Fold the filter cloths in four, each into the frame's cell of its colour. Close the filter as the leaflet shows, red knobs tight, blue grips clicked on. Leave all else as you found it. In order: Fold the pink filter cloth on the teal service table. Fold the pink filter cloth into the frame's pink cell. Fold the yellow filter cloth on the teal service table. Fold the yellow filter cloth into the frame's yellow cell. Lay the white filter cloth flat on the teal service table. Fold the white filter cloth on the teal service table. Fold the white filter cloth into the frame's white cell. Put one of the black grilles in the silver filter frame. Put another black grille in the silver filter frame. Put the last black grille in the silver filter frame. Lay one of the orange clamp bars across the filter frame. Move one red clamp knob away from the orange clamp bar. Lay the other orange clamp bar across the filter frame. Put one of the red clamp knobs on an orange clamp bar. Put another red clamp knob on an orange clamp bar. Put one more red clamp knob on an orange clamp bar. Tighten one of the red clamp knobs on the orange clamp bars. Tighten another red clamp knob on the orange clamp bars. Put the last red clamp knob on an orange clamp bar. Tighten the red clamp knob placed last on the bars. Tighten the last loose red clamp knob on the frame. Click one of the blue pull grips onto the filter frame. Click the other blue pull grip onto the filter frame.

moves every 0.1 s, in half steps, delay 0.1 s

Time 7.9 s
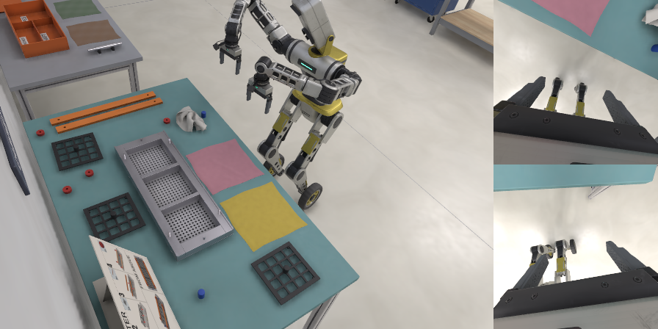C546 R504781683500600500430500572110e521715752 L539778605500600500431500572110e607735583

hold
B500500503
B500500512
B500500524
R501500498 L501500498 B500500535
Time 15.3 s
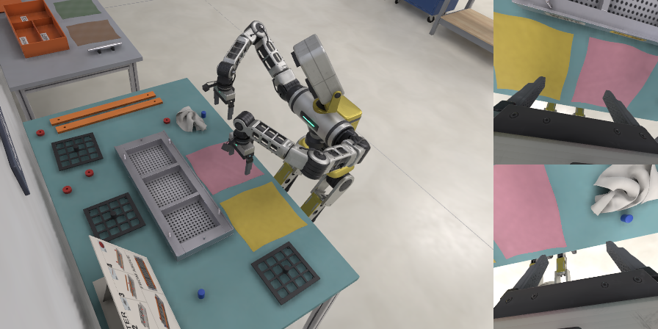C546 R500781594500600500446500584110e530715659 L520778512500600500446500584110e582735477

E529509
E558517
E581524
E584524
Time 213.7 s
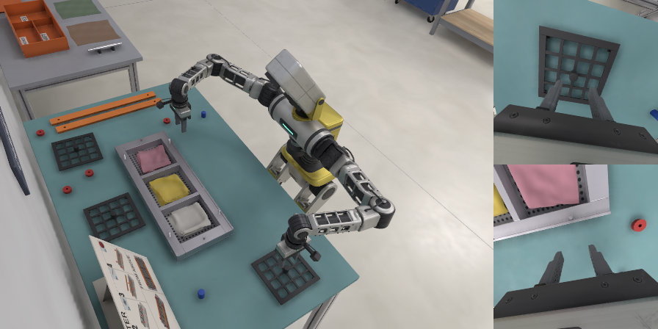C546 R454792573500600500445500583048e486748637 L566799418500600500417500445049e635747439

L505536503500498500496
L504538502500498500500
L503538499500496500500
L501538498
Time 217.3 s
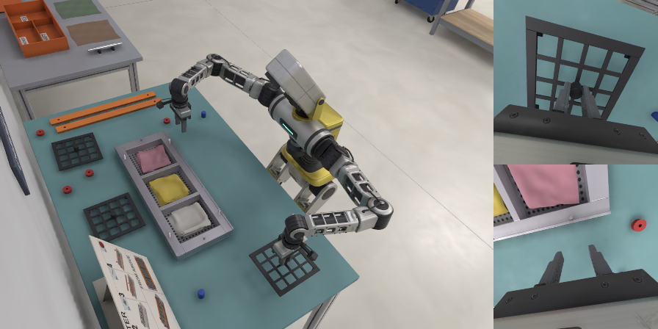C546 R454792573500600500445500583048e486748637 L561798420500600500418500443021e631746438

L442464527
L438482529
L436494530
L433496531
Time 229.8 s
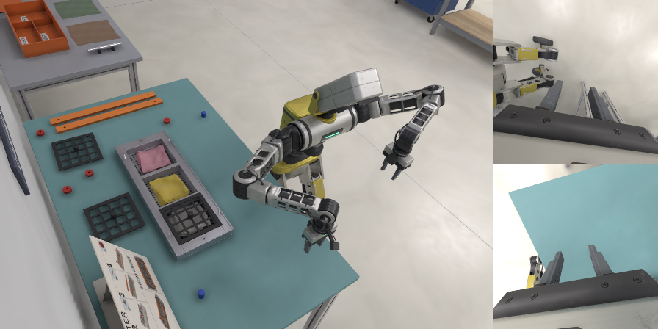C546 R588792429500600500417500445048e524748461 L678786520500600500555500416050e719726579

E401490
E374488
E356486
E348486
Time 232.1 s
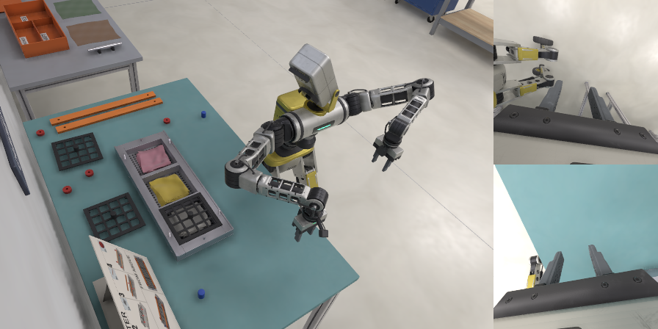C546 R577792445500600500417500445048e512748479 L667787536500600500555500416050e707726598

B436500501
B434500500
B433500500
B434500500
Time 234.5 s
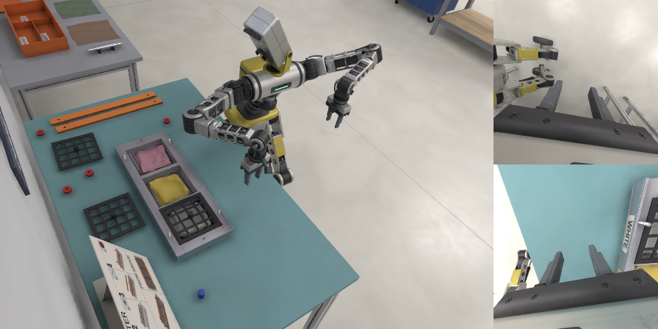C546 R531790501497600498431497428048e471749537 L629786595500600500555500417050e670726654

R449492485497466506500
R447492483497466506500
R444492483496466507500
R443492485496464507500
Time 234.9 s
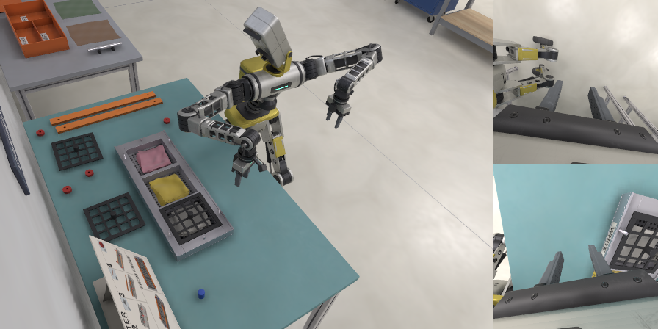C546 R520788497494600495453493412048e466750541 L629786595500600500555500417050e670726654

R440494485497464506500
R437496485499466507500
R436496487499466507500
R436496487496464507500
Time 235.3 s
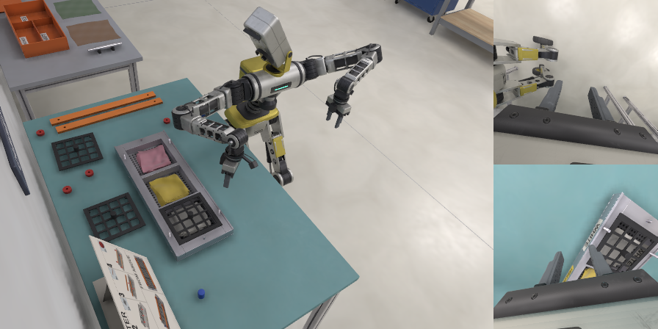C546 R507787494491599491478489403048e460752546 L629786595500600500555500417050e670726654

R434498485496464507500
R434500485496466507500
R429500485498468511500
R422498490496468516500
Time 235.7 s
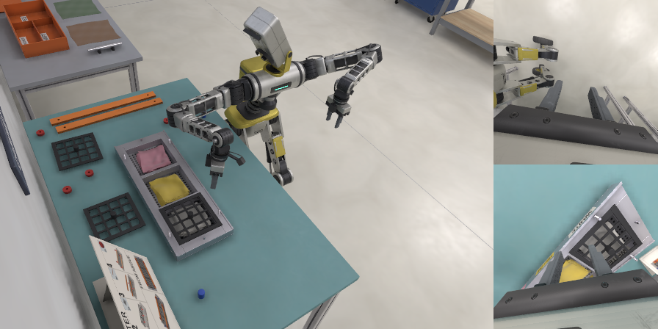C546 R492786491488598486504486401048e454755552 L629786595500600500555500417050e670726654

R416498493496468519500
R412500494495470520500
R408500496495470517500
R405498496495470517500
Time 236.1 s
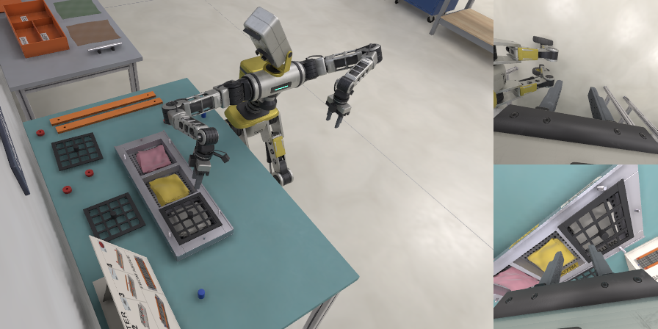C546 R474786489479596479529486405048e448758559 L629786595500600500555500417050e670726654

R402498496495470520500e479522540
R404498495495470520500e480524539
R406498492495468517500e483522536
R408498487495468517500
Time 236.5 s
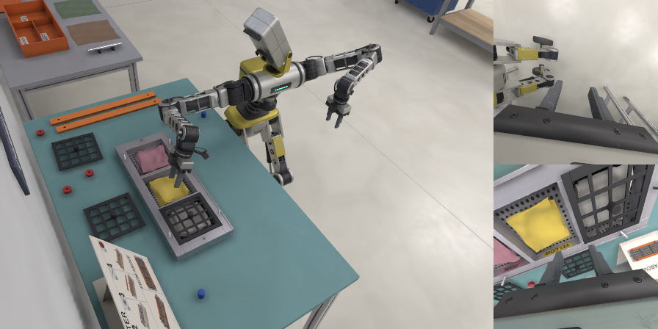C546 R453786488473592470551488415048e443762568 L629786595500600500555500417050e670726654

R412500483496470519500
R417500477496472519500
R421506476495480514500
R424514473496488510500
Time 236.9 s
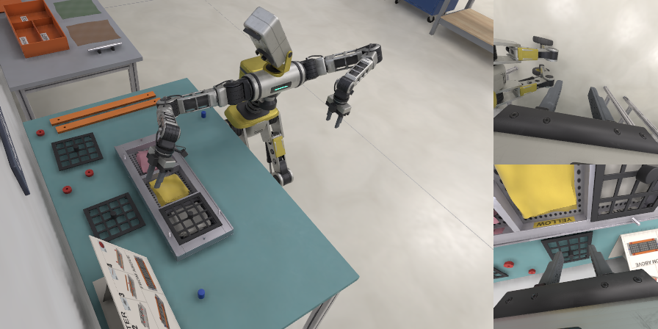C546 R434786484469587462570493428048e441764572 L629786595500600500555500417050e670726654

R425528471497490509500
R427538467497490509497
R428546466497492509500
R434550465497492509500e511502477
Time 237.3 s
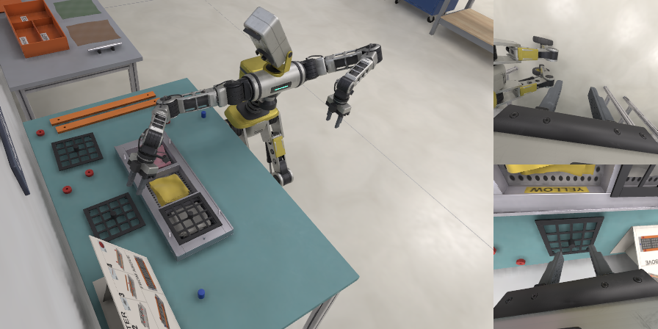C546 R417792478466584458575497434045e442762570 L629786595500600500555500417050e670726654

R450540472497492509500e509504478
R467526480e507494484
R485512489e505496491
R497504494499500501500e501498499
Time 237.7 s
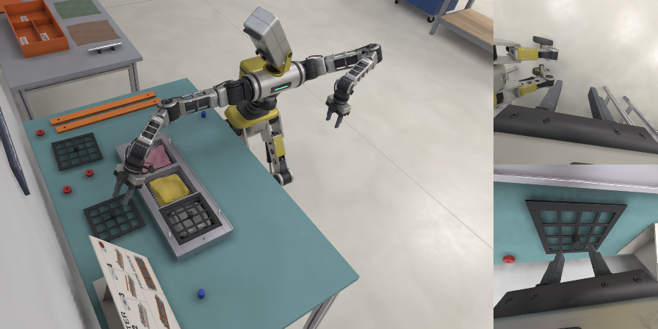C546 R407800473464582456578500437045e444762567 L629786595500600500555500417050e670726654

hold
hold
R497506494
R493514488500500500497
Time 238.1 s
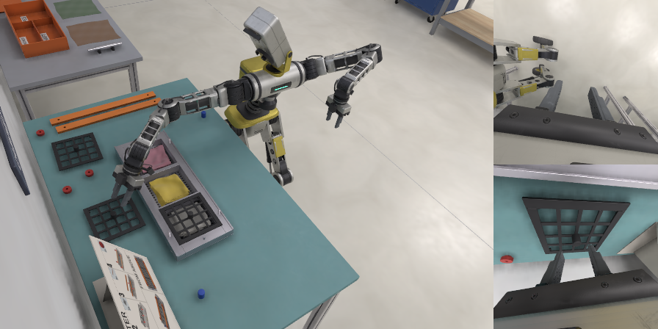C546 R407800472464582455578500437045e444762566 L629786595500600500555500417050e670726654

R491520480
R488526481500500500497
R488528481
R488530483
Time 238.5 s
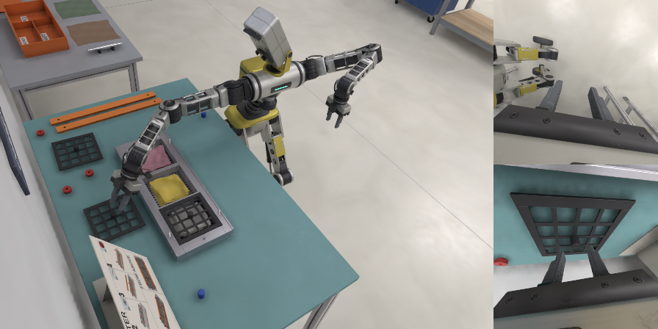C546 R405805468464582455578500437041e447760561 L629786595500600500555500417050e670726654

R491530486
R493530490
R496524493
R497516497
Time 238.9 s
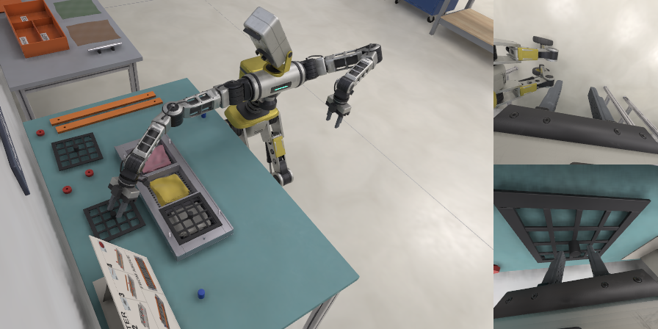C546 R403812466464582455578500437041e450759556 L629786595500600500555500417050e670726654

R499508499
hold
hold
hold
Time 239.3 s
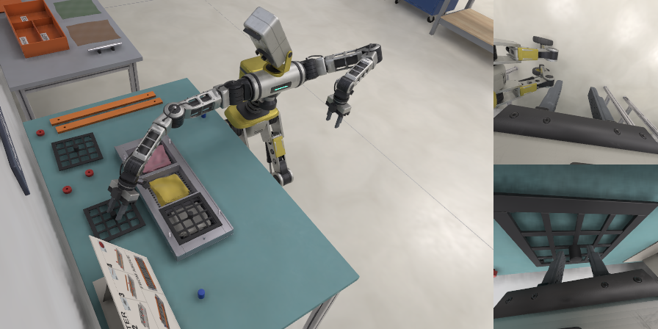C546 R403813465464582455578500437041e450759556 L629786595500600500555500417050e670726654

R500500500500500500483
hold
hold
hold
R500500500500500500476
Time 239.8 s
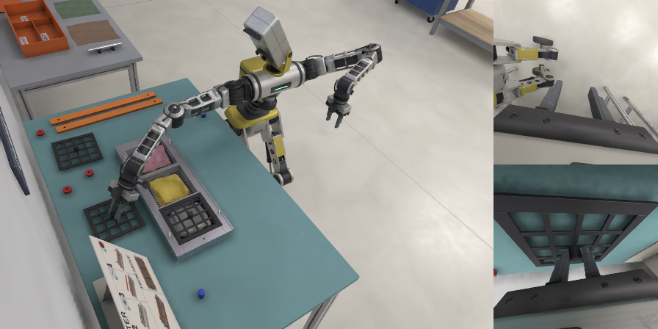C546 R403813465464582455578500437024e450759556 L629786595500600500555500417050e670726654

hold
hold
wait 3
R501482501
R501462501
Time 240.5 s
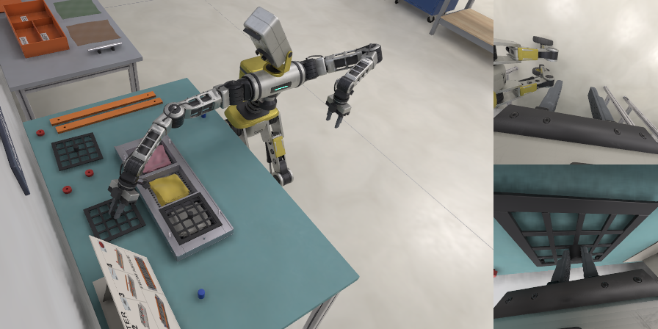C546 R403813465464582455578500437021e450759556 L629786595500600500555500417050e670726654

R506446503
R510440507
R519438515500500500500
R528440523
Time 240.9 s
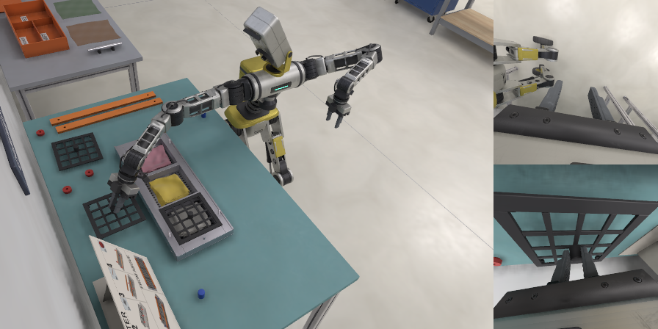C546 R405801466464582455578500437021e447759560 L629786595500600500555500417050e670726654

R535448530
R542462534e481522537
R545480537
R547496538
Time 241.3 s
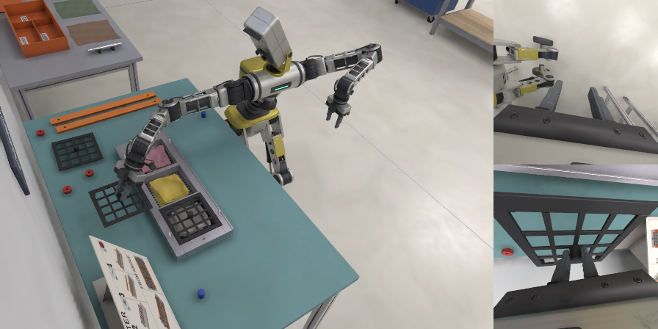C546 R413791473464582455578500437021e443763568 L629786595500600500555500417050e670727654

R550502544
R554502548
R558502549e489522539
R558504549
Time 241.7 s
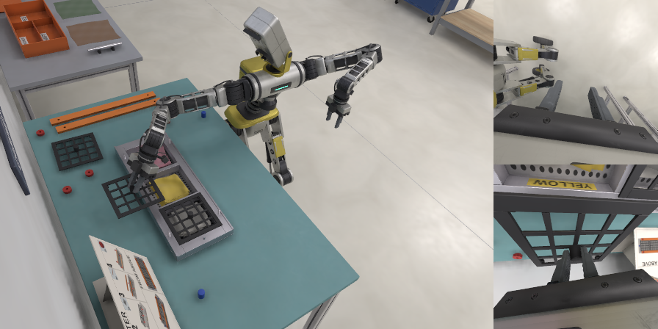C546 R423791483463581455578500437021e440768577 L629786595500600500555500417050e670727654

R558504549
R558504549
R558504546e495514528
R555506543e499516518
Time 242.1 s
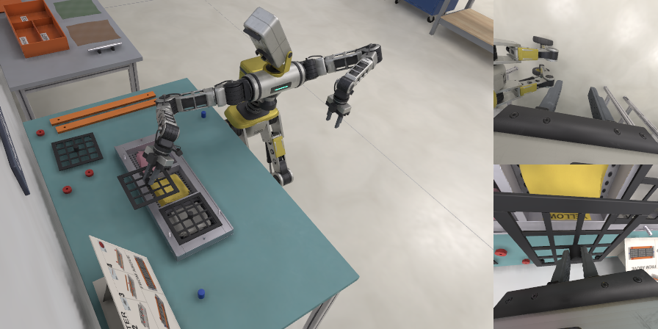C546 R435791493463581455578500437021e438771584 L629786595500600500555500417050e670726654

R549506538e498508517
R546508532e498504514
R541524527e499504513
R533540520e499506516
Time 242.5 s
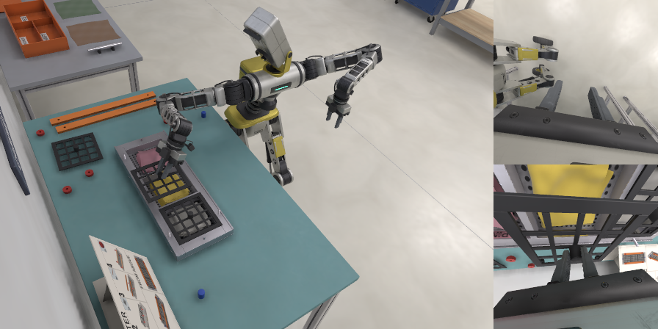C546 R446792501464581455578500437021e438772588 L629786595500600500555500417050e670726654

R522542515e499506516
R513532509
R507518504
hold
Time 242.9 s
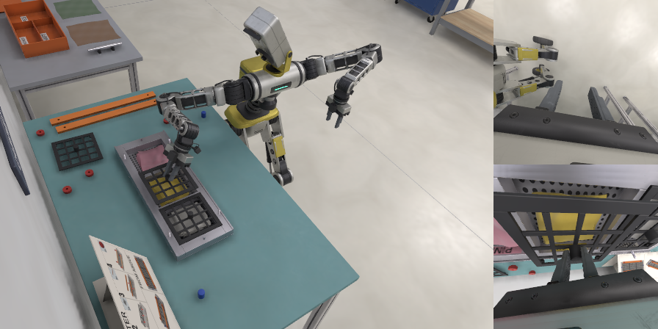C546 R450800504464582455578500437021e438773590 L629786595500600500555500417050e670726654

hold
hold
R500506500
R501512499
R500514500
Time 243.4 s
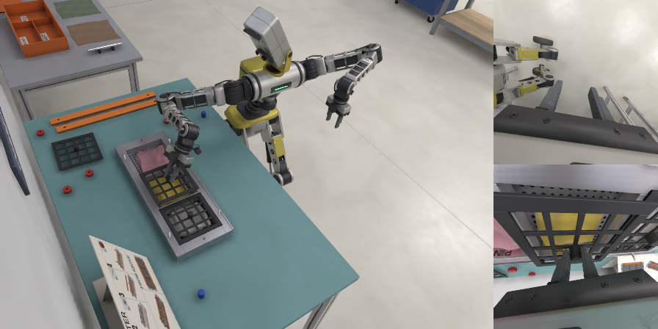C546 R450801504464582455578500437021e438773591 L629786595500600500555500417050e670726654

R500512500
R501512501
R503512500
R501510499
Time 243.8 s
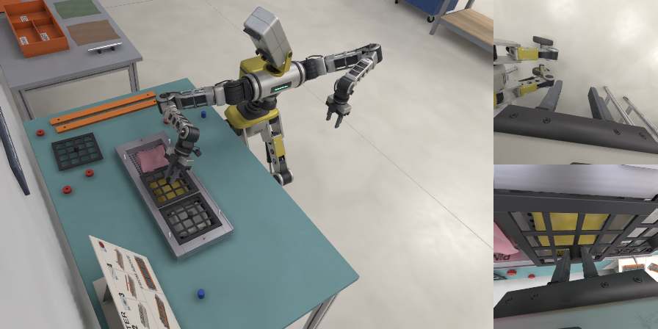C546 R450804504464582455578500437021e438773591 L629786595500600500555500417050e670726654

R500510500
R500510500
R501512499
R500506497
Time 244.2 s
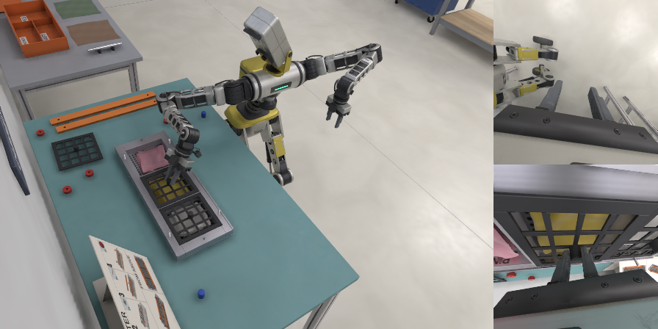C546 R450806504464582455578500437021e437773592 L629786595500600500555500417050e670726654

hold
hold
R501504499501500499509
R500502497501500499519
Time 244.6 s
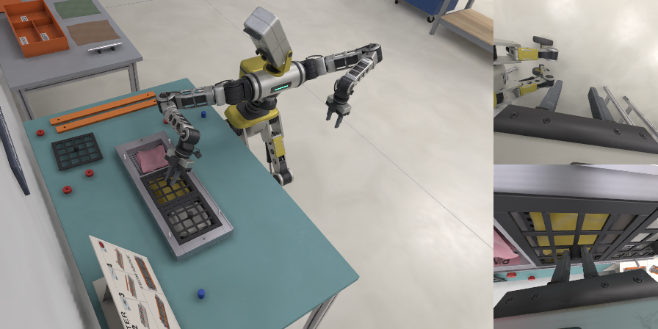C546 R450806504464582455578500437021e437773592 L629786595500600500555500417050e670726654

R500500497
R500492500500500500503
R504472504e501506496
R507450504e501504490
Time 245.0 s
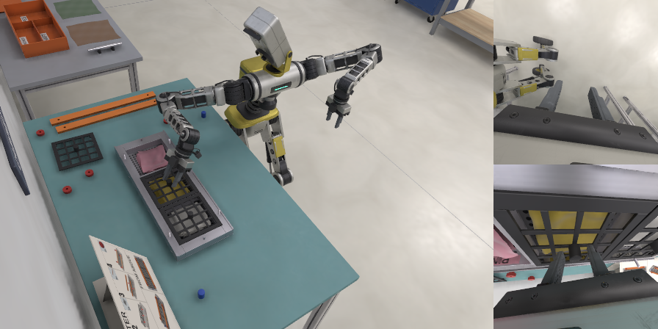C546 R450804504464582456578500437043e438773591 L629786595500600500555500417050e670726654

R501436501500504500500e502496480
R489434495501508499500e503488470
R464442477503514497500e504486463
R441454464503516497503
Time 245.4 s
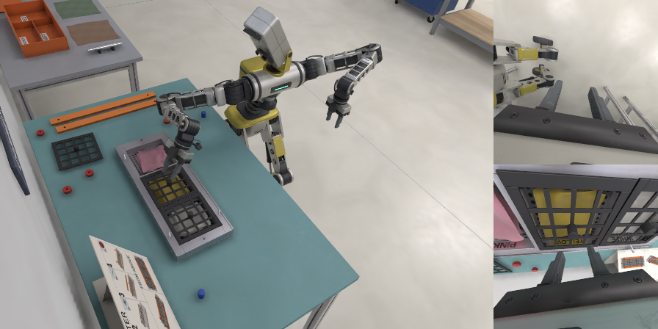C546 R447790502462583459574500433043e438771585 L629786595500600500555500417050e670726654

R441472464503514497500
R452486472501510499500
R474494484500506500500
R491498495
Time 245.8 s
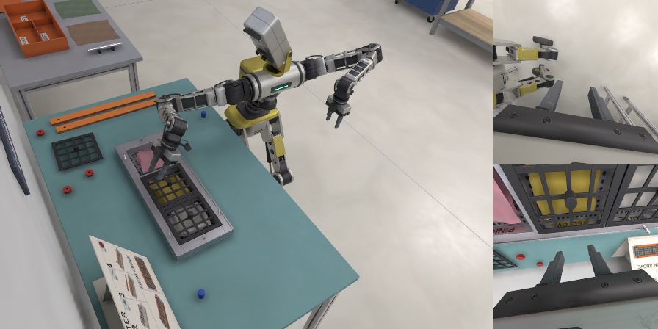C546 R438786496461584463569500427046e439768580 L629786595500600500555500417050e670726654

hold
hold
B497500500
B488500500
B473500500
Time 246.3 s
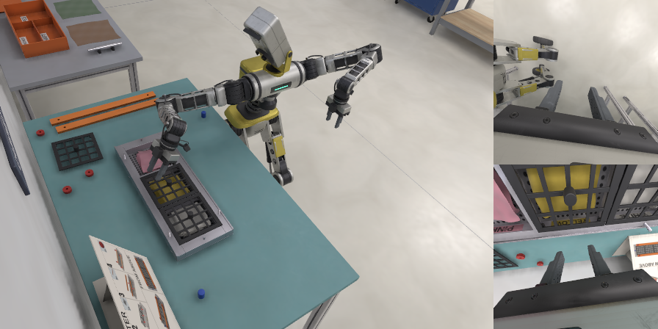C546 R437786497461584463569500427046e438768581 L629787595500600500555500417050e669726656

B459500501
B449500501
B442500501
B439500500
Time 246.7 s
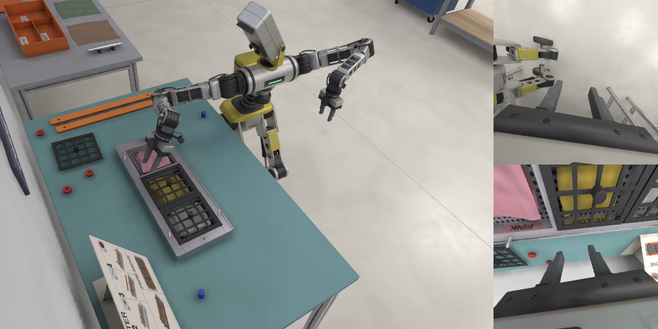C546 R427786512461584463569500427046e427768598 L619786611500600500555500417050e658726673

B439500500
B444500501
B451500501
B462500500
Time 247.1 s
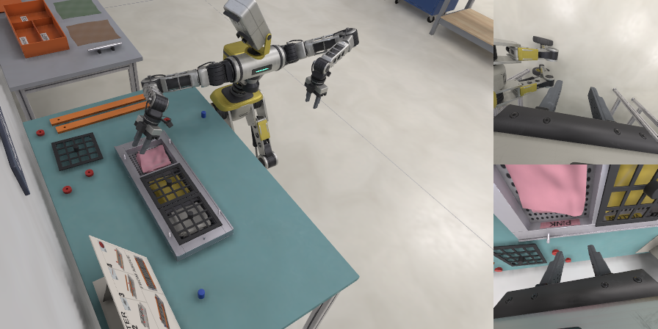C546 R413786533461584462569500427046e413768619 L605786633500600500556500417050e644726694

B474500500
B488500500
hold
hold
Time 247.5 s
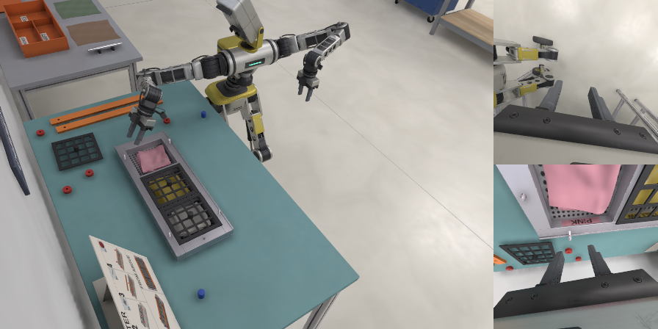C546 R408786542461584462569499427046e409768625 L599786641500600499556499417050e640726700

hold
hold
hold
hold
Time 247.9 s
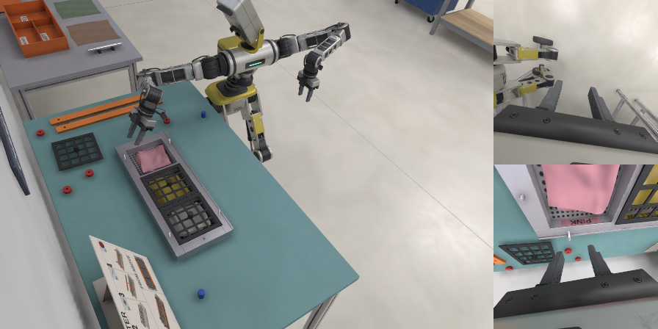C546 R408786541461584463569500427046e410768625 L600786641500600500556500417050e640726700

R479500508500504500500
R457500517500506500500
R434504523500510500500
R424506525500512500500
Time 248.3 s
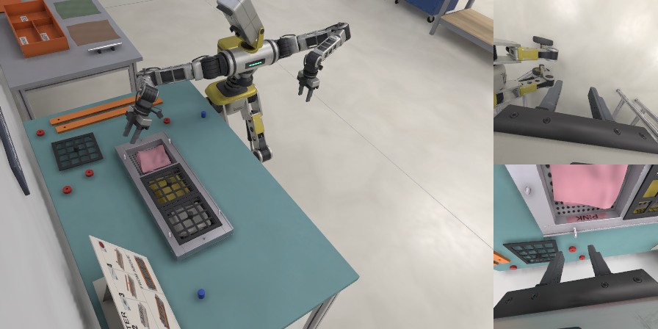C546 R400786544459584464565500424046e409769628 L600786641500600500556500417050e640726700

R420506526500512500500e496512524
R419506525500512500500e498512520
R419508522499512501500e499510516
R420512521500512503500
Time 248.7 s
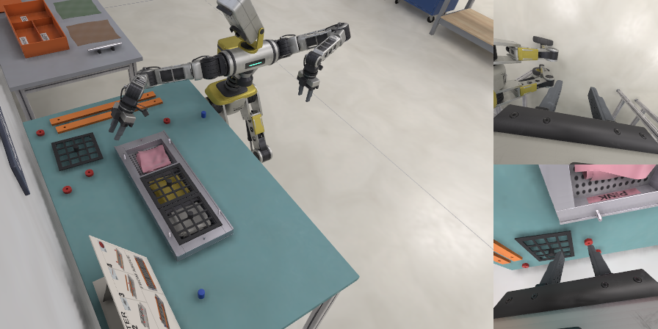C546 R382788549456584468558500419046e408771633 L600786641500600500556500417050e640726700

R421514519501508501500
R423516518500504500500
R423522515
R424528514
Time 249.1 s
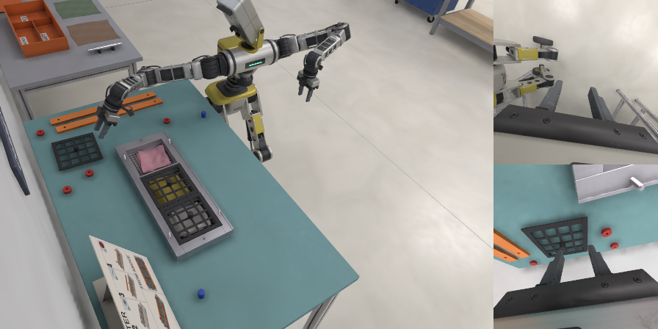C546 R365792553455584470555500416046e408771635 L600786641500600500556500417050e640726700

R425534509
R429536508e502506489
R444530504
R463520504
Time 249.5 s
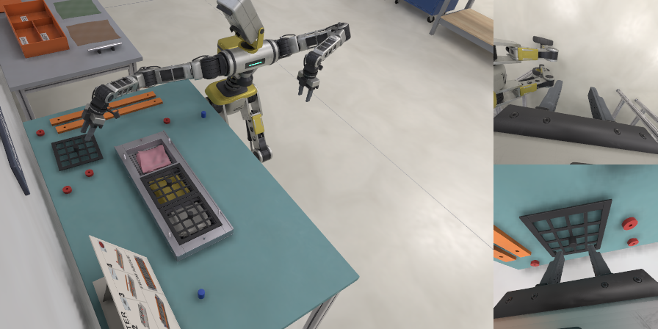C546 R350799555455584470555500417046e408771633 L599786641500600500556500417050e640726700

R483510500
hold
hold
hold
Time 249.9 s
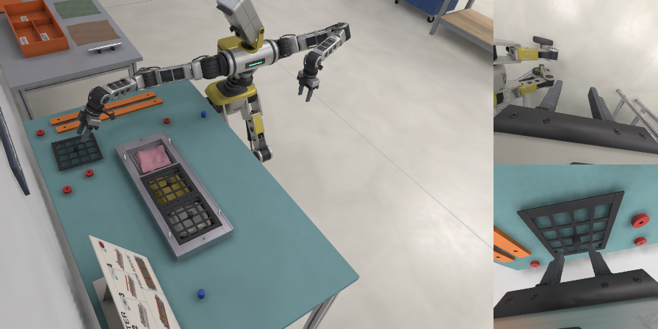C546 R348800555455584470555500417046e408771632 L600786641500600500556500417050e640726700

R496506496
R490512490500502500497
R484520485
R481526485
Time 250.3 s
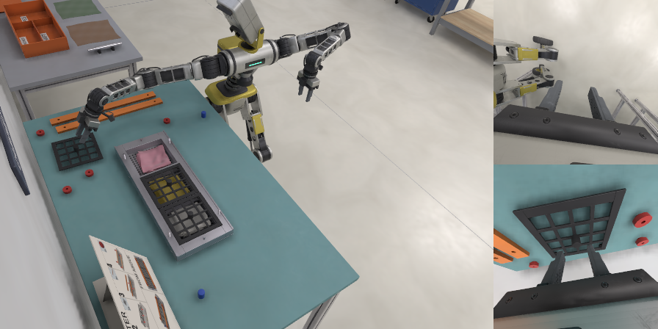C546 R346803554454584471554500416043e409771630 L600786641500600500556500417050e640726700

R484528485
R487528488500500500497
R490530490
R490530493
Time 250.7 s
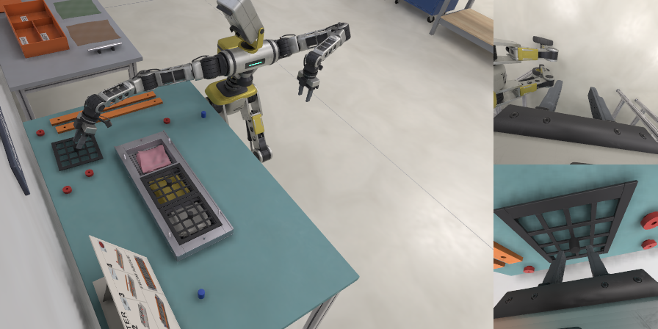C546 R343809551454584471554500416040e410770625 L600786641500600500556500417050e640726700

R493524496
R496516499
R500510500
hold
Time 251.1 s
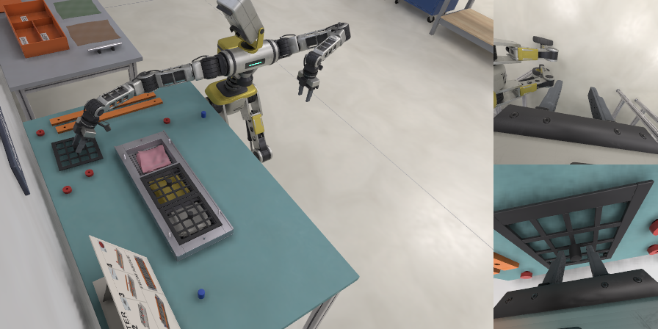C546 R342813550454584471554500416040e410771624 L599786641500600500556500417050e640726700

R500500500
hold
R500500500500500500484
hold
hold
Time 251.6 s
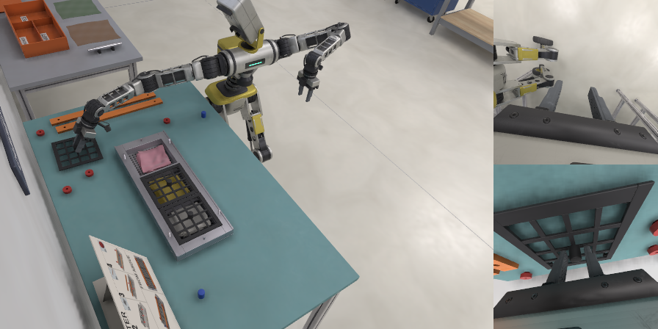C546 R342813550454584471554500416024e410771624 L600786641500600500556500417050e640726700

hold
R500500500500500500476
hold
hold
